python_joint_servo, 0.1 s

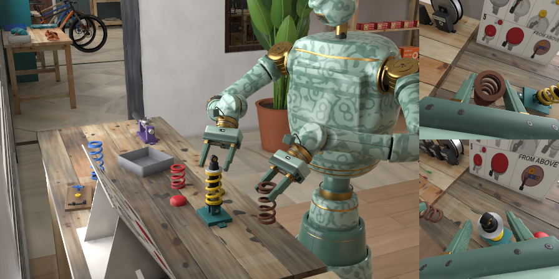R joints 57 24 -56 102 54 -86 -118, 586 -59 176, 67 28 -69, 40 -92 1, 70. L joints 64 42 -71 107 44 -70 -103, 599 156 167, 78 -18 -60, -23 -97 -1, 51. Torso joints 386. Base. Camera 1531 946 745, -64 -69 -33, -73 68 -1
right.servo_j([0.988, 0.427, -0.981, 1.780, 0.948, -1.497, -2.058])
right.gripper.move(0.070)
left.servo_j([1.110, 0.733, -1.238, 1.863, 0.770, -1.229, -1.798])
left.gripper.move(0.051)
torso.move(0.386)
base.move(0.000, 0.000, 0.000)

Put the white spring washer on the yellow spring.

right.servo_j([0.999, 0.426, -0.979, 1.792, 0.960, -1.522, -2.047])
right.gripper.move(0.078)
left.servo_j([1.110, 0.734, -1.237, 1.867, 0.770, -1.231, -1.796])
left.gripper.move(0.041)
